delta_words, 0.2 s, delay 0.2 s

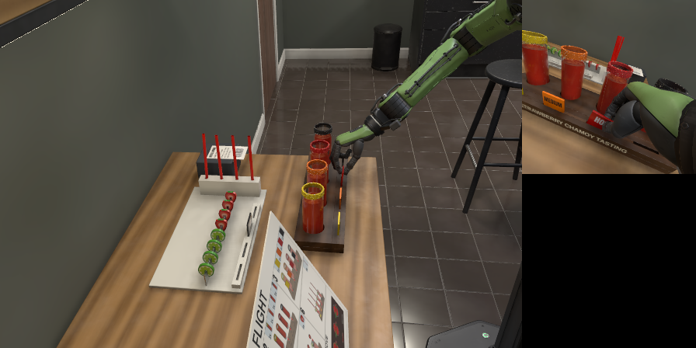R 194 746 1142, -20 93 -29, -98 -16 15, 0, tips 15 42 124, 21 57 123, 4 56 125, -10 40 66. Base. Camera 1644, -3 55 84, 100 6 0

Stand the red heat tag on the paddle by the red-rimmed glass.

R away 1 tipaway 0 open 7t502494499i499504500m501504500r500500500 B500500500
